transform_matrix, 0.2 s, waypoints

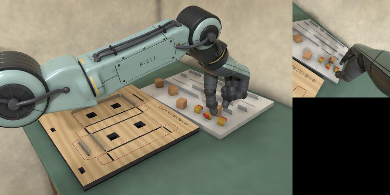R 799 -230 73, -1 1 -100, 99 -13 -1, 14, tips 20 33 149, 21 79 150, 8 53 90, -13 48 80. Base. Camera 239 -535 447, 61 63 -48, 70 -71 -5
matrix: 0.133 0.991 -0.007 0.799 0.991 -0.133 0.005 -0.230 0.004 -0.008 -1.000 0.073; gripper: 0.014; thumb: 0.020 0.033 0.149; index: 0.021 0.079 0.150; middle: 0.008 0.053 0.090; ring: -0.013 0.048 0.080
base: 0.000 0.000 0.000

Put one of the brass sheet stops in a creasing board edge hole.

matrix: 0.134 0.991 0.003 0.806 0.991 -0.134 0.001 -0.233 0.002 0.003 -1.000 0.066; gripper: 0.015; thumb: 0.020 0.032 0.149; index: 0.020 0.080 0.150; ring: -0.013 0.048 0.079
